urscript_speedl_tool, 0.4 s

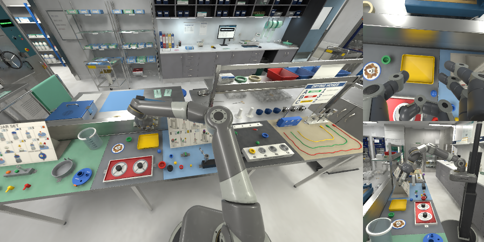R -244 621 613, -9 90 43, 99 2 16, 64, tips 0 -45 176, 30 54 178, 0 43 179, -30 -25 119. Base. Camera 838, 0 68 73, 100 0 0

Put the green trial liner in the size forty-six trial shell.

speedl(in_tool([0.032, -0.217, 0.090, 0.10, 0.03, -0.23]), a=5)
rq_move(147)
set_thumb([0.000, 0.000, 0.000])
set_index([0.000, 0.000, 0.000])
set_middle([0.000, 0.000, 0.000])
set_ring([0.000, 0.000, 0.000])
set_base([0.000, 0.000, 0.000])
